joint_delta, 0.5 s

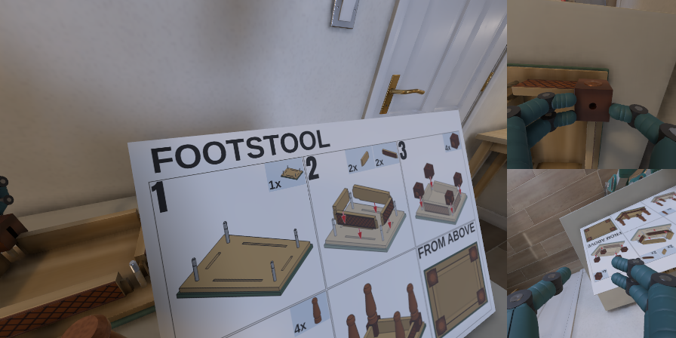R joints 88 90 -54 119 112 -102 -36, 354 -303 1112, 0 0 -100, 0 100 0, 51, tips 0 -35 145, 12 33 146, -12 33 146. L joints 58 90 -69 105 -91 67 53, 394 430 857, 1 0 -100, 93 38 1, 36, tips 0 29 130, 12 -25 131, -12 -25 131. Torso joints 483. Base. Head 0 28. Camera 199 0 1066, 88 0 -47, 0 -100 0

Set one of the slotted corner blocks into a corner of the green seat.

R500500500500500500500499t500500500i500500500m500500500 L477474489479475473502485t500478487i500517492m500517492
